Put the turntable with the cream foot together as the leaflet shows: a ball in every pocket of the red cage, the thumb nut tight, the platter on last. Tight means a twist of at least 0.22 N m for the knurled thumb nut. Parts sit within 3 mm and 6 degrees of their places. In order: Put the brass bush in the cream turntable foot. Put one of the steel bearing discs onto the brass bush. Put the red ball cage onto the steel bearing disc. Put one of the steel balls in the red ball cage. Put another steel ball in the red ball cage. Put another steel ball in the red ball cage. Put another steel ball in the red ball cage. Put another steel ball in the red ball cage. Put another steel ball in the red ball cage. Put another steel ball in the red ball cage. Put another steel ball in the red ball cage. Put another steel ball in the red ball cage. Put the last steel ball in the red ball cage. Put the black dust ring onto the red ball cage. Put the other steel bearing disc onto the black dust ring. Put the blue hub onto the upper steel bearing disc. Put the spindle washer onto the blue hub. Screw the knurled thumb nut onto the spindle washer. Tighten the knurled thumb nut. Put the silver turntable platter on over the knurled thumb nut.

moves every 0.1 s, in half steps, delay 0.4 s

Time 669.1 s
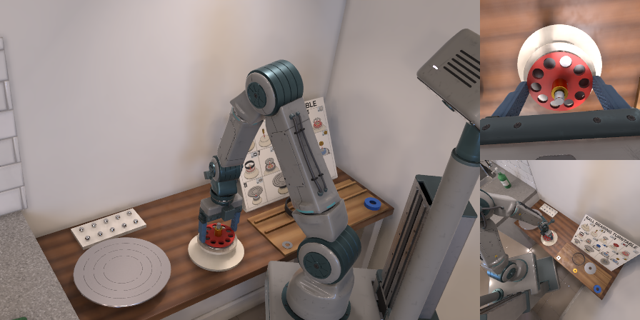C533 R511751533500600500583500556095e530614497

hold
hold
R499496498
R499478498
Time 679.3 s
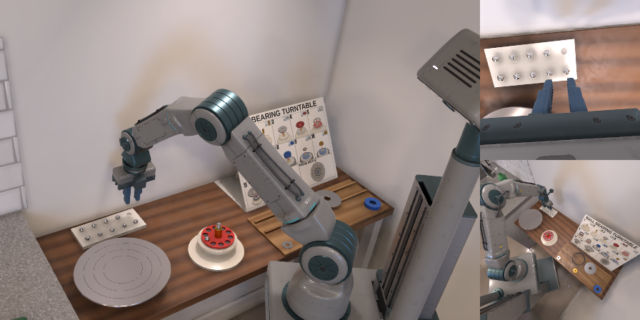C533 R444742554490598515581499558021e503635495

hold
hold
hold
hold
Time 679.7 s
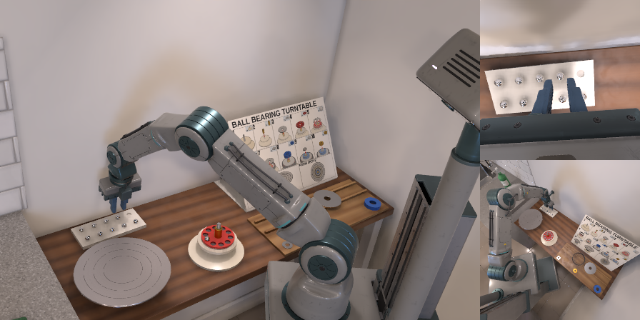C533 R436755558489598517581499558021e495647498

hold
R499516503500500500507
R496532506
R496538506
R495528504
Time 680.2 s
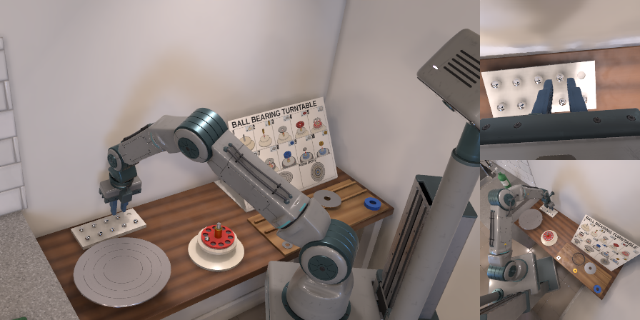C533 R436757558488598517581500558021e495647499

R498514501
hold
hold
hold
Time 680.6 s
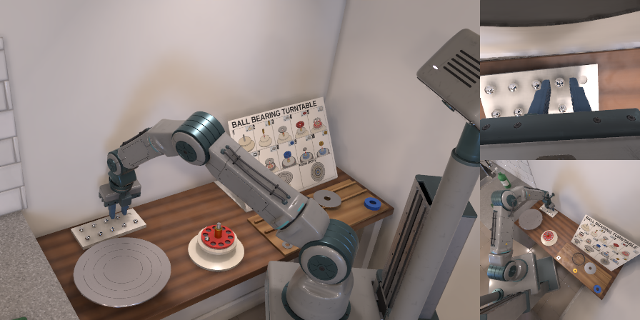C533 R435762559489598517581500558028e494651500

R500500500500500500485
hold
hold
hold
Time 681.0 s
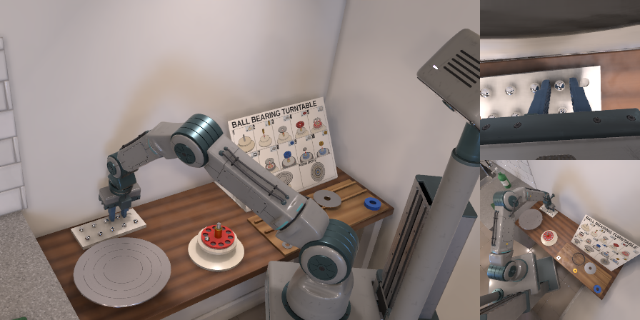C533 R435763559488598517581500558028e493652501

R500490500
R502472499
R509448496
R522424490498506501500e524444474
R544416485496514500500
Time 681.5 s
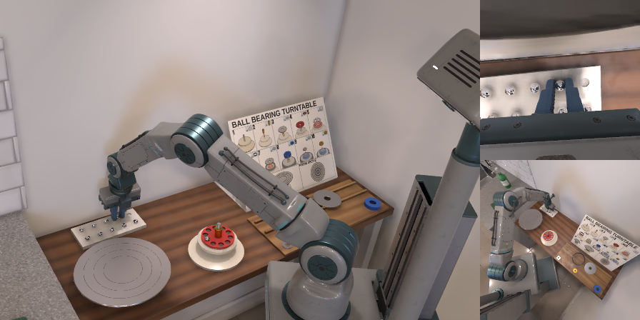C533 R435763559488598517581500558015e493652501

R566424477493522499500
R585440471492526497500
R594454465489530496500
R600466464489534496500
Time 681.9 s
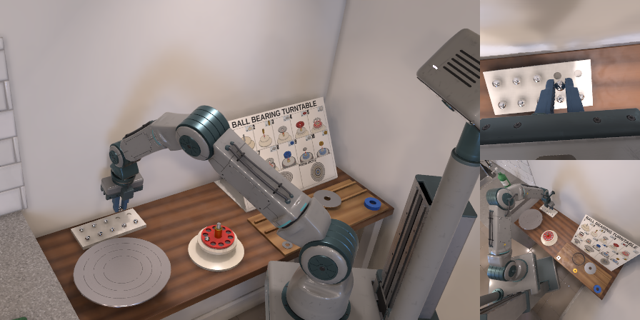C533 R438752558488598517583500556015e496646498

R602476463488534497500
R604482463488534497500
R606486462487534495500
R606490462489534494500
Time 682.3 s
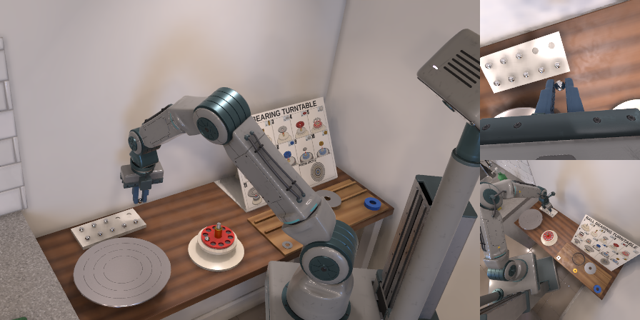C533 R455740551493599513592502539015e505631492

R606494462489532496500
R604498463492528497500
R602500463492520497500
R583506470495512498500
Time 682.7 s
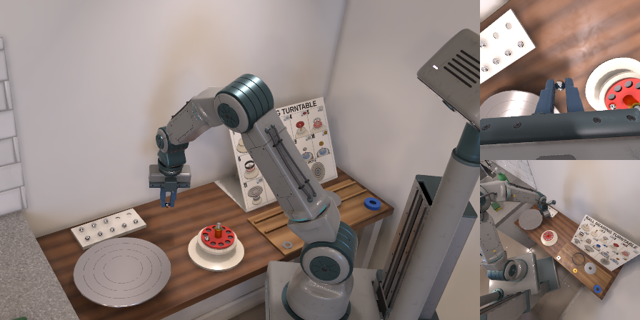C533 R479736543498600505599502513015e518618486

R556514479
R530516489499502498500
hold
R503502501
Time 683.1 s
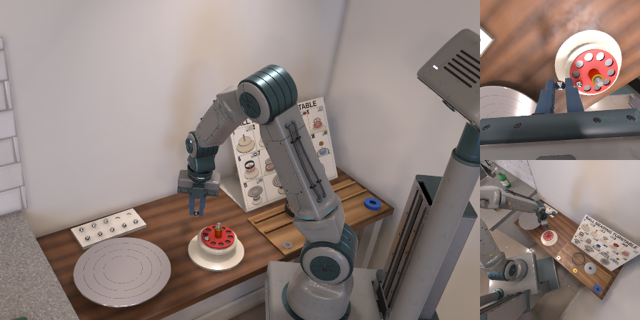C533 R497735536499600500600501498015e526612484

hold
hold
R500520500
R498540501
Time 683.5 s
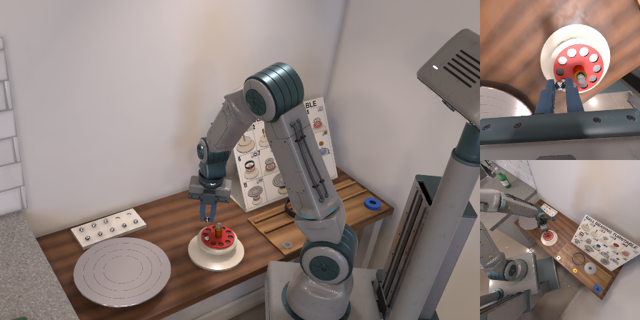C533 R503738534500600500600500496015e529611484

R498554501
R498554501
R501542497
R500526500
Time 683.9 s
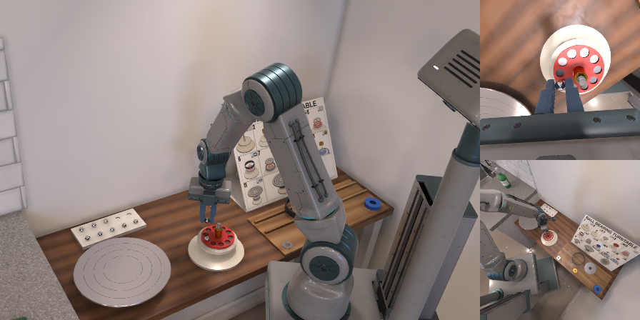C533 R503740534500600500600500496015e528611485

R500512500
hold
hold
hold
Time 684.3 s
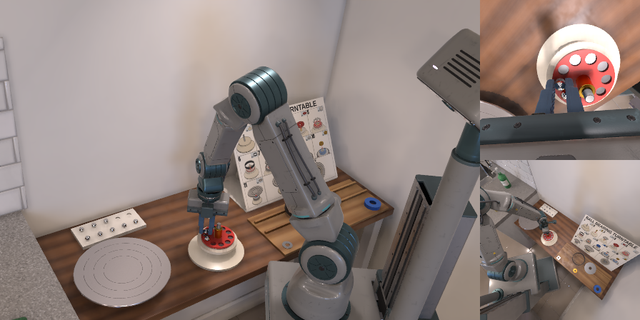C533 R502750534500600500600500497015e522616490

R500498500500500500506
hold
R500500500
hold
R500488500
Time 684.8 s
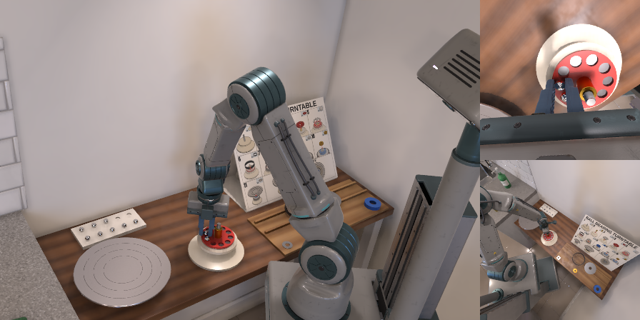C533 R502751534500600500600500496019e522617491

R500462500
R496440502
R488430503500502500500
R463442514500508500500
R430462529500516500500
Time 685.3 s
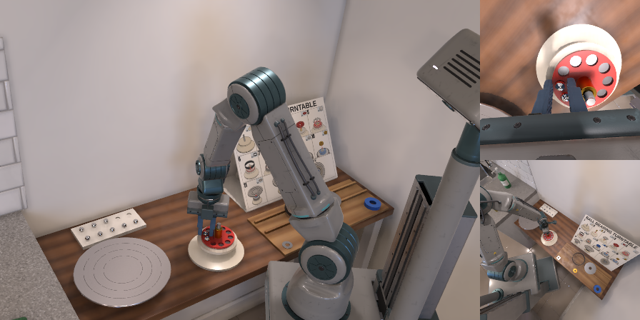C533 R502749534500600500600500497021e523615490

R402484541500524500500
R391498544500534500500
R390508542500540500500
R392512542500542500500
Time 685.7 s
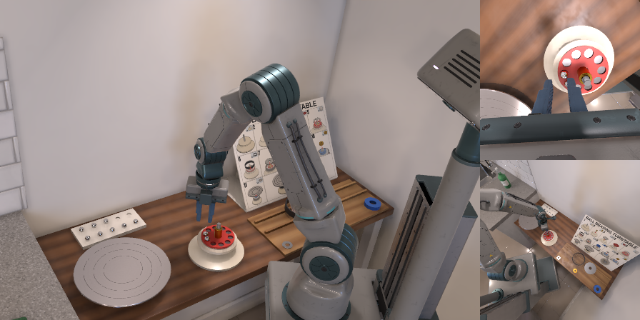C533 R499737535500600500600500494021e527612485

R392522542500540500500
R394532543501540502500
R406550540501538502500
R421568533501532502500
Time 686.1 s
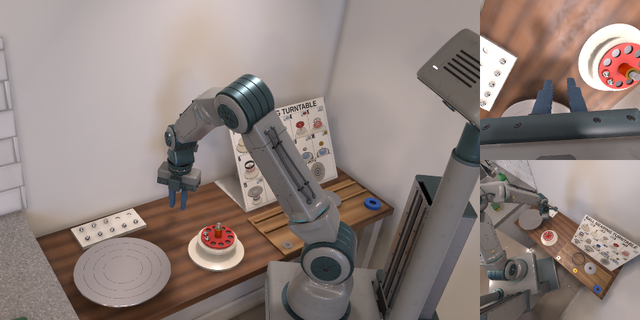C533 R478736544500600500596500472021e514621486

R444576523501520502500
R470568511501510502500
R492546506
R501522502
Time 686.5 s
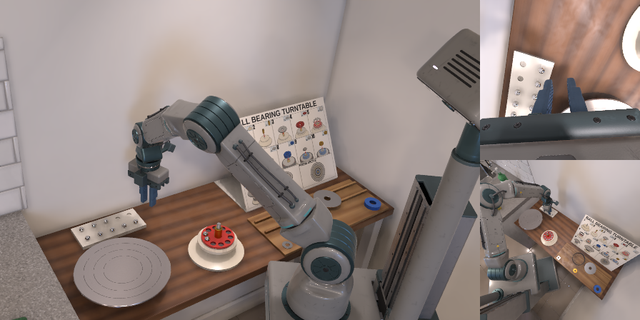C533 R457742552501600500584499446021e499637490

hold
hold
R500498500
hold
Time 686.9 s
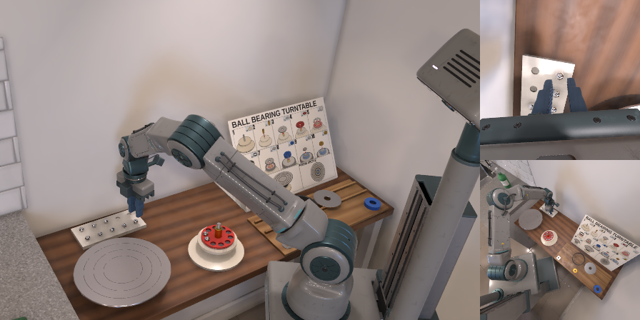C533 R449756555501600500579499438021e492650494

R500502500500500500507
R498516501
R498532501
R500536500
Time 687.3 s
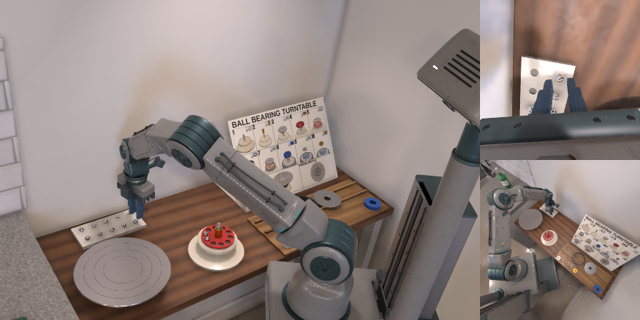C533 R449757555500600500579500438021e492650494

R500528500
R500514500
hold
hold
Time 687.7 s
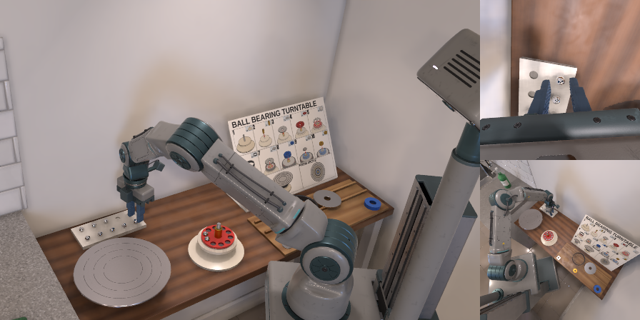C533 R449761556501600500579500438028e491652495

hold
R500500500500500500485
hold
hold
hold
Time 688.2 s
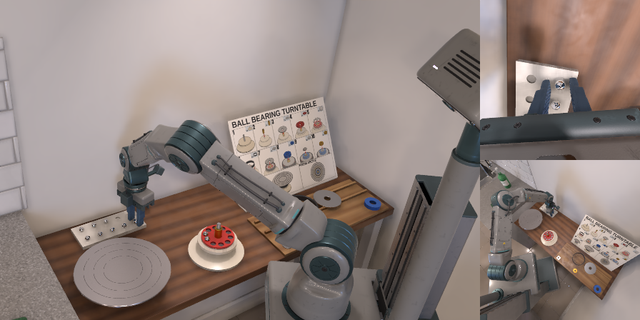C533 R449763556500600500579500438028e490654496

R500490500
R502474499
R507448497
R519424494
R537414490
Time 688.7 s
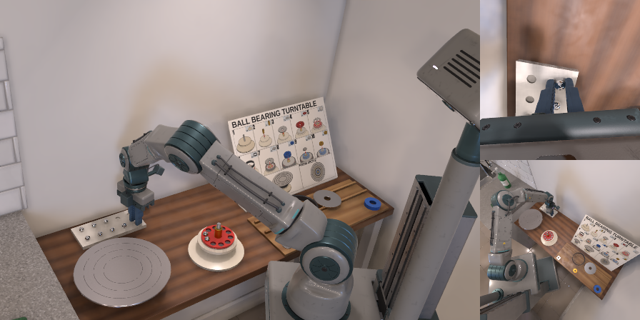C533 R449763556500600500579500438015e490654496

R561420484e541426469
R580436478e546424466
R591450473e552426470
R598464470e555430476
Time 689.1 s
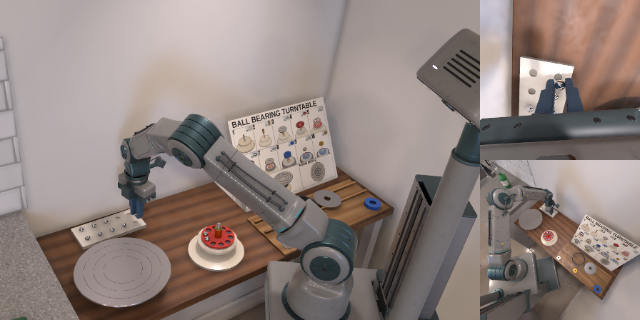C533 R451754555500600500579500438015e493647494

R601474471e556438477
R603482470e557444481
R603488470e559450485
R603494470e558456487
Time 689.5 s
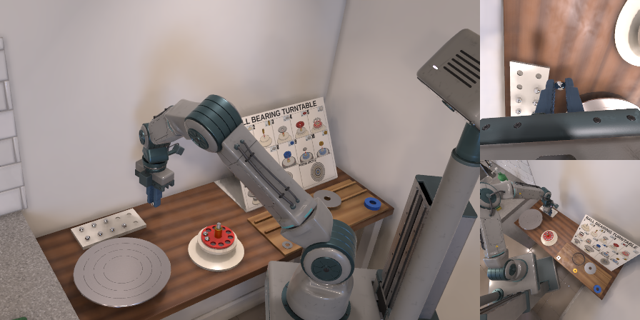C533 R468739550500600501579500438015e506628486

R601498471e554460489
R583504476
R554512485
R527516492
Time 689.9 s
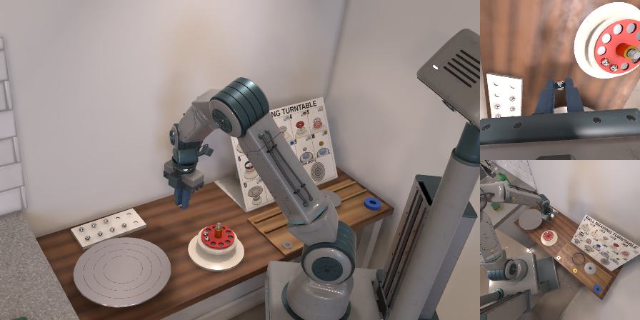C533 R486736545500600500579500438015e515619483

hold
hold
hold
R500520500
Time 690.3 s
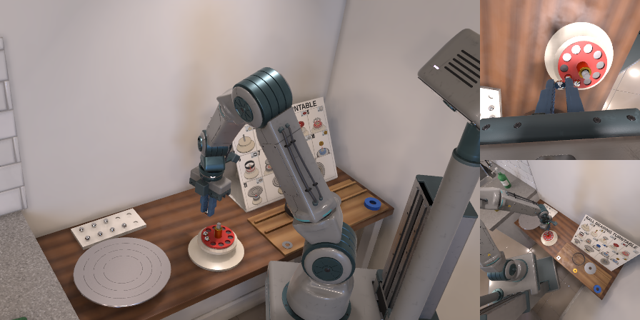C533 R503736540500600501579500438015e524613482

R500540500
R500554500
R498554501
R500542500
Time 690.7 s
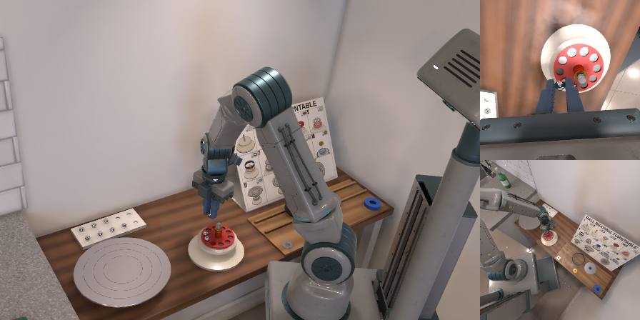C533 R504738539500600500579500438015e524613483

R500526500
R500512500
hold
hold
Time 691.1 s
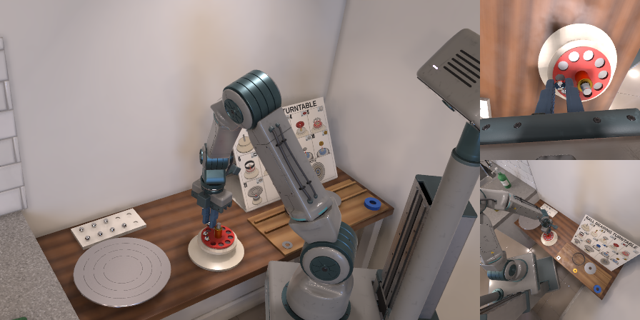C533 R504747539501600500579500438015e519618488

hold
R500500500500500500506
hold
hold
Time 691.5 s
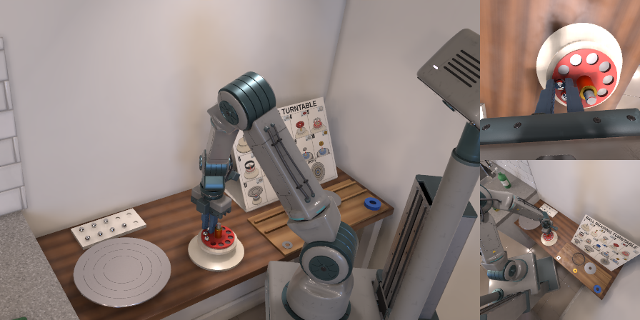C533 R504751539500600500579500438015e517620490

hold
R500488500
R500466500
R498444501
R492432501
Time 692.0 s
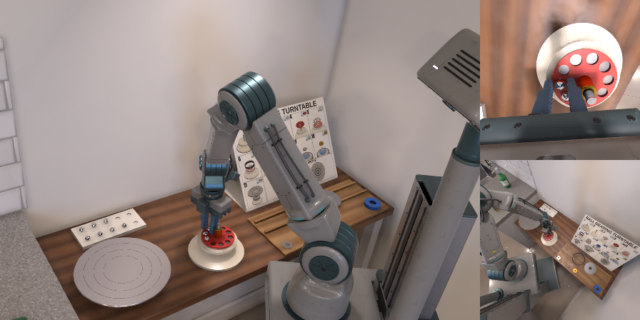C533 R504751539500600500579500438021e517620490

R469440505
R435460511
R407480517
R393494519
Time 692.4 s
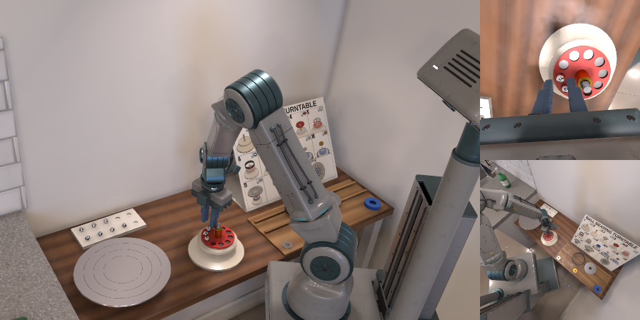C533 R504743539500600500579500438021e520617486

R390500518
R392506517
R392510517
R390516518
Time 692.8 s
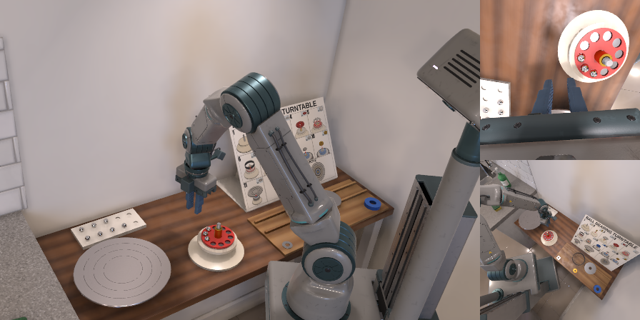C533 R490735542501600500579500438021e518617482

R393524519
R397534519
R407548517
R421566513
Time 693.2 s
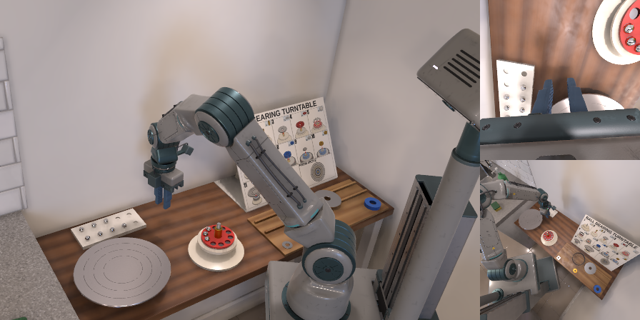C533 R464737546501600500579499438021e503630484

R445572509
R474564505
R493542503
hold
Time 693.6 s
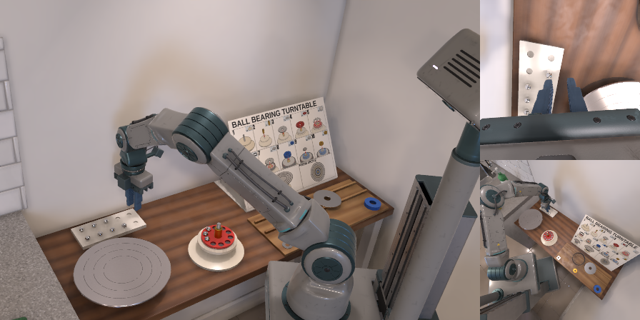C533 R447745549501600500579499438021e495641487

hold
hold
hold
hold
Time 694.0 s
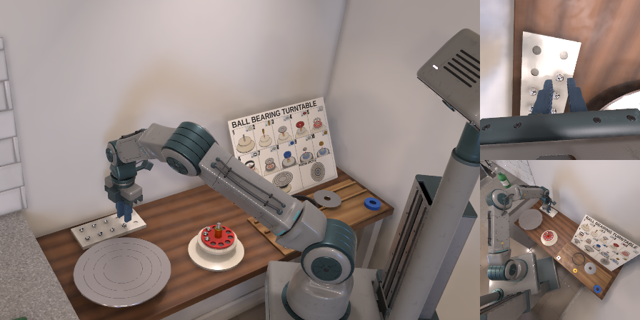C533 R442756550501600500579499438021e489652491

R500518500500500500507
R500534500
R500538500
R500528500
R502514499
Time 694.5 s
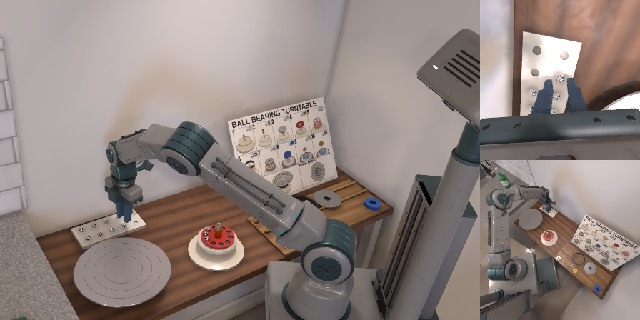C533 R442756550501600500579500438021e489652491

hold
R500500500
hold
hold
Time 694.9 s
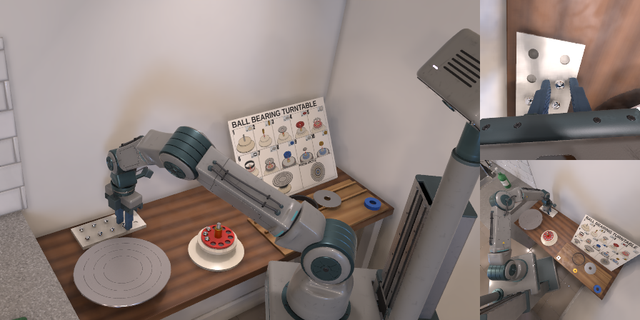C533 R442763550501600500579500438028e488656492

hold
R500500500500500500485
hold
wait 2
R502488499
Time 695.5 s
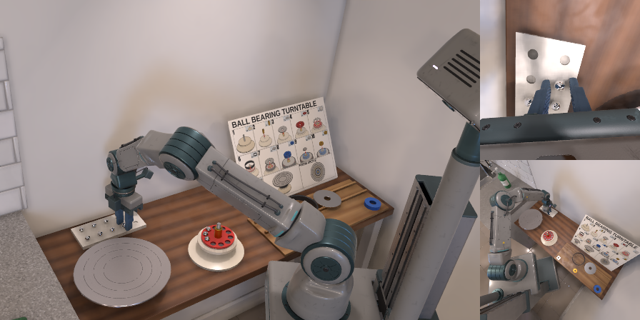C533 R442763550501600500579500438028e488656492

R502468499
R512442497
R530418493
R557412486
R580422478e549412463
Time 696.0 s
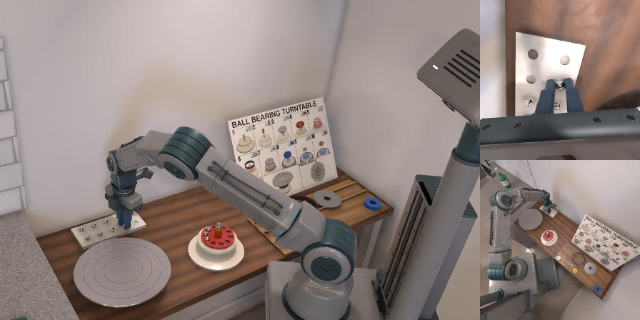C533 R442762550501600500579500438015e488655492

R596442470e554416463
R605458471e559422470
R611470470e561428475
R613478469e563434479
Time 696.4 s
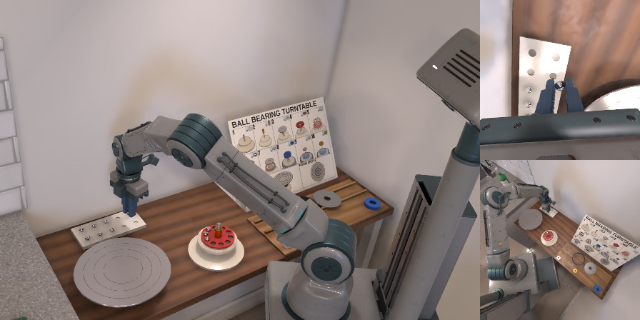C533 R448748549500600500579500438015e494644488

R614484467e566440482
R617488468e568446485
R615492469e567450488
R614494467e566454490
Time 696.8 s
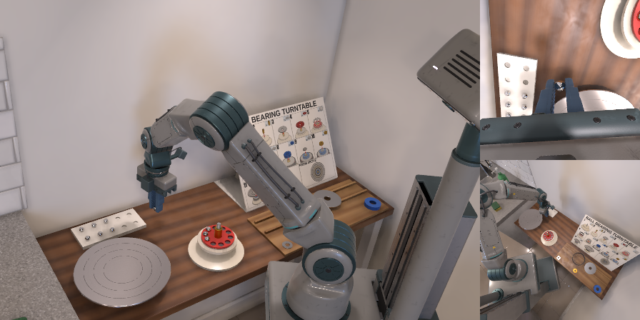C533 R468739543500600500579500438015e506627482

R613498468e567460492
R613500468e568466496
R595506473e553476501
R566514482e528488505
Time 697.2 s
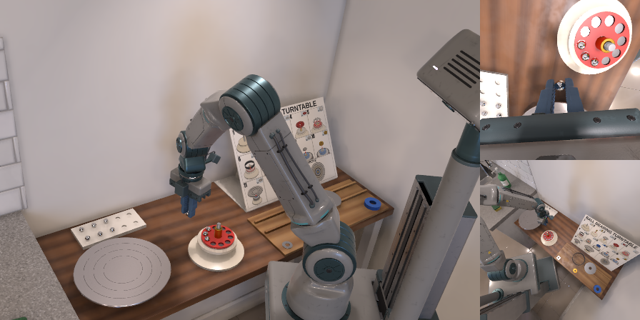C533 R492736536500600500579500438015e520615479

R535516491e506498508
R513510499e500502504
Re498502501
R500500500
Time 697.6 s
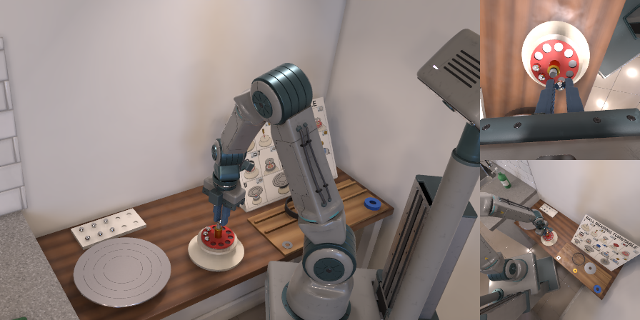C533 R514736529500600500579500439015e533608478

hold
R500510500
R500528500
R501546502
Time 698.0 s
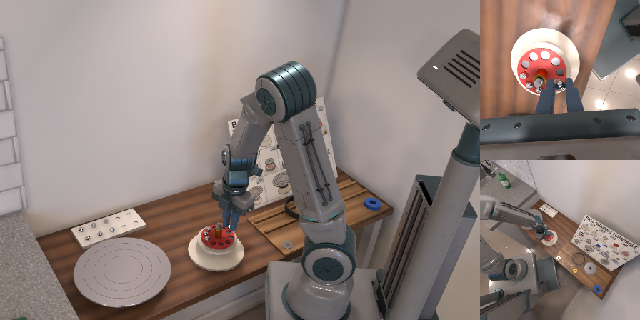C533 R519738528500600500579500439015e534608479

R500554500
R500548500
R500534500
R500518500
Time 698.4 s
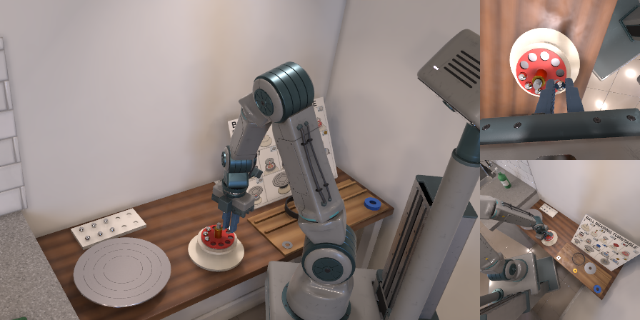C533 R519741528501600500579500439015e531610482

hold
hold
hold
R500500500500500500506
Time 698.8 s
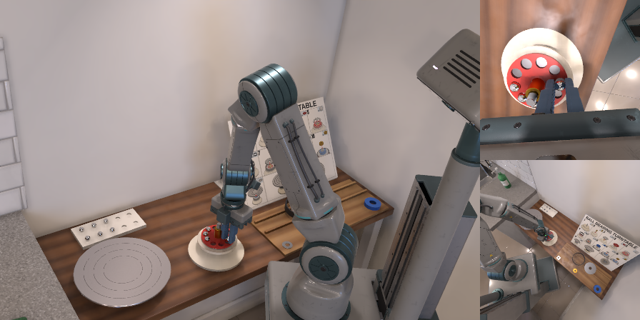C533 R519750528501600500579500438015e526613487

hold
hold
hold
R500488500
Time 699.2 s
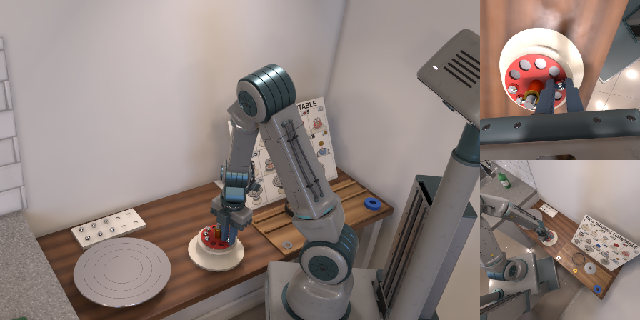C533 R519751528500600500579500438015e526614488

R500466500
R498446501
R492434501
R469440505500498500500
R436458513500496500500
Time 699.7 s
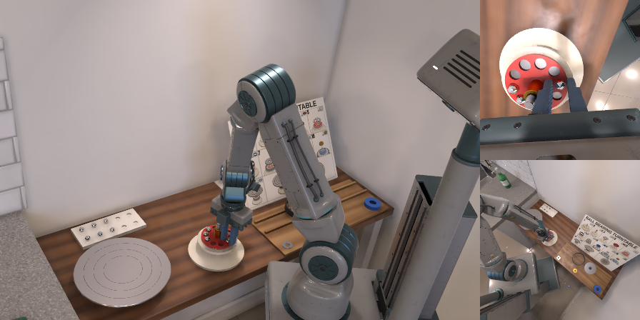C533 R519750528501600500579500438021e526613487

R410480518500490500500
R395494520500484500500
R391498520500478500500
R391498520500474500500
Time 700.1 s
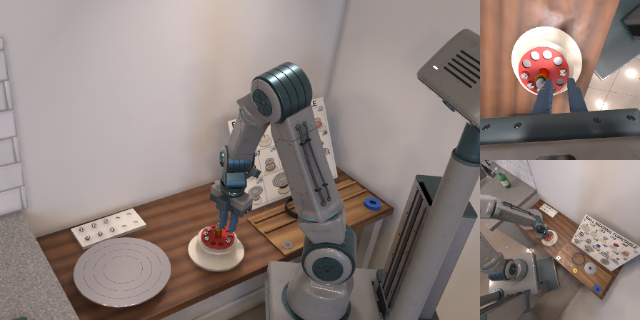C533 R516738529500600500579500439021e533608479

R391500520500472500500
R392502522498472501500
R392504522498472501500
R392508522501472502500
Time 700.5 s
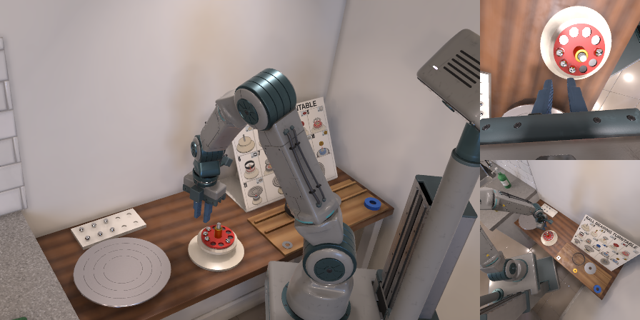C533 R493735533501600500586500449021e521615478

R393512519501472502500
R393516519501472502500
R393524521501472502500
R397532519501474502500
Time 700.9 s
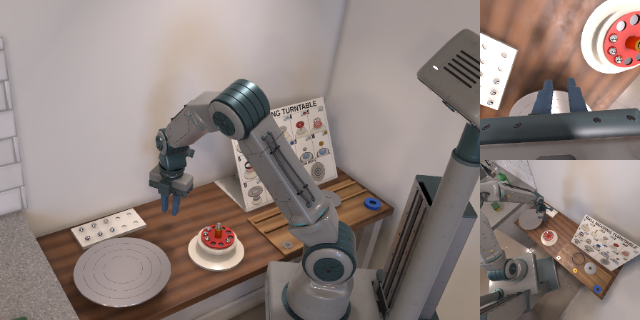C533 R471736538501600499595499468021e509624482

R407548517500480500500
R422566517500486500500
R446572511501490502500
R475562507
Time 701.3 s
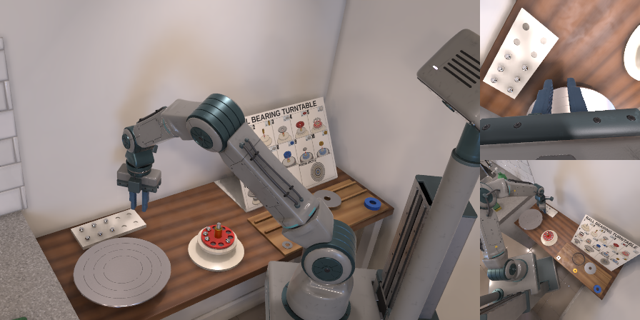C533 R449740542500600500599500487021e498637487

R492540501
R498518501
hold
R503500501
